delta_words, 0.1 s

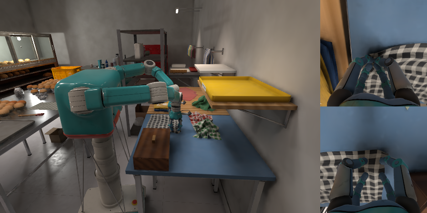R 91 540 951, -1 100 -1, -78 -1 -63, 41, tips 0 -27 123, 27 0 123, 0 28 123, -27 0 123. L 91 553 1169, 0 100 0, 73 0 -69, 7, tips 0 9 124, 8 0 123, 0 -12 123, -8 0 124. Base. Camera 567, -1 38 93, 100 2 0

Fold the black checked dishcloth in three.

R left 3 down 8 away 2 tipaway 0 open 1t500499500i501500500m500500500r501500500 L left 1 down 4 away 1 tipaway 0 close 7t500468474i462500461m500541461r540500459 B500500500
